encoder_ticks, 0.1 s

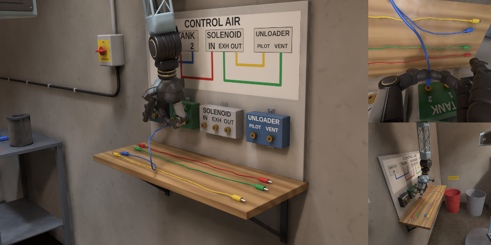R joints 17 64 -6 110 -72 -18 -15, 648 -175 125, 25 13 -96, 33 92 21, 0, tips 0 -13 158, 30 102 173, 0 8 161, -30 103 173. Torso joints 862. Camera -527 -886 433, 85 48 -21, 48 -88 -3
2241,2775,1983,3300,1225,1847,1881,0,0,-13,158,30,102,173,0,8,161,-30,103,173,862

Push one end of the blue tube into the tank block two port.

2251,2777,1993,3288,1197,1858,1905,0,0,-9,156,30,101,173,0,2,157,-30,103,173,862
